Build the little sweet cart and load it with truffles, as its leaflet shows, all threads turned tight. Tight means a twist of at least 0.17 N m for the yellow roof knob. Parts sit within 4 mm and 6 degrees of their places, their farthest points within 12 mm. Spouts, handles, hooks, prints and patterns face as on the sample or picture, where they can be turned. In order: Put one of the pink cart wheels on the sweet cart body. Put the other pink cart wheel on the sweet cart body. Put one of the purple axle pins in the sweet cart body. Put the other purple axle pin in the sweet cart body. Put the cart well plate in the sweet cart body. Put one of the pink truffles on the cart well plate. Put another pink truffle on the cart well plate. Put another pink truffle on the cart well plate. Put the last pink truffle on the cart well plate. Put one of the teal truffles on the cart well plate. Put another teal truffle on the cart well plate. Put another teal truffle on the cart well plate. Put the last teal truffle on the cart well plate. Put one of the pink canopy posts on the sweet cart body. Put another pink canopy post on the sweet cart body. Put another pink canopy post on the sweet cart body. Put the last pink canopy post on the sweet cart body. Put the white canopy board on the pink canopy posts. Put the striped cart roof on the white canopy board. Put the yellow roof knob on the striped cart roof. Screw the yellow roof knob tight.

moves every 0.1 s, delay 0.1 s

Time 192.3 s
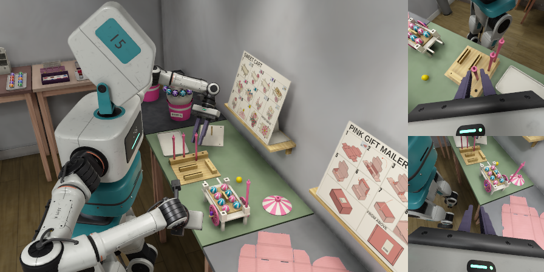C531 R487713467510576564599500485020e416661385 L492738623471579446412500548026e439666659

hold
L501500500500500500474
hold
hold
hold
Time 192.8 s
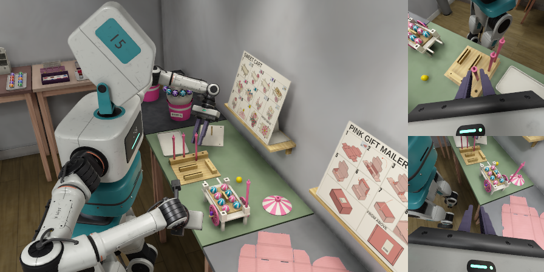C531 R487713467510576564599500485020e416661385 L492738623471579446412500548013e439666659

L500499500
L500494500
L500488500
L500482500
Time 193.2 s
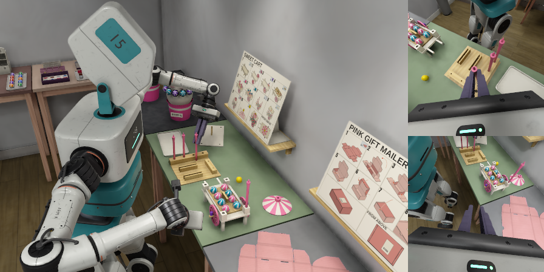C531 R487713467509576564599500485020e416661385 L492737623471579446412500548008e438666659

L500475499
L501466494
L503461486
L507468472
